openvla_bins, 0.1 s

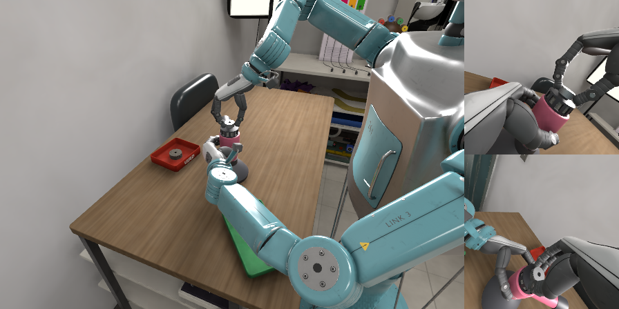R -9 -94 718, -1 81 59, -100 -5 6, 25, tips 15 24 124, 24 62 126, 7 65 126. L -9 -34 767, 53 -31 79, 84 32 -43, 52, tips 15 -12 124, 21 -78 125, 4 -78 125. Base. Camera 541, 0 -81 -59

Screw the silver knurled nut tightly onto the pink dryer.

128 128 128 128 142 139 12 129 136 125 128 124 127 128 124 127 128 128 128 128 128 128 99 128 128 128 128 128 128 128 128 128 128 128 128
